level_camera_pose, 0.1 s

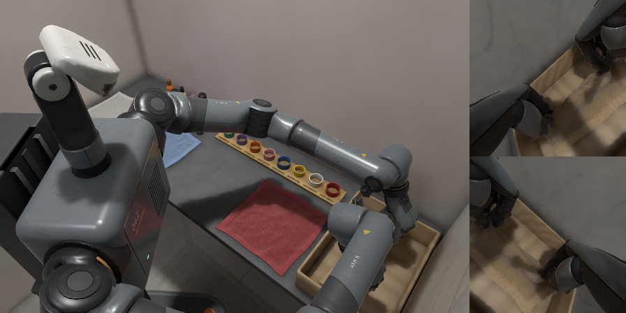R 261 840 390, -20 97 16, 78 26 -57, 0, tips 13 52 118, 24 48 121, 6 61 126, -13 52 121. L 368 839 515, -20 97 17, -66 -26 71, 0, tips 18 -44 121, 25 -59 126, 6 -56 124, -13 -50 121. Base. Camera 933, -3 72 69, 100 4 0
R565710348480597516578526443000t500500500i500500500m500500500r500500500 L592710379480597517434474571000t500500500i500500500m500500500r500500500 B500500500

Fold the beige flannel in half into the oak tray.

R567712346480597516578526443000t509526484i499486492m500484492r500499500 L594712377481597517434474571000t505467480i498528487m500511494
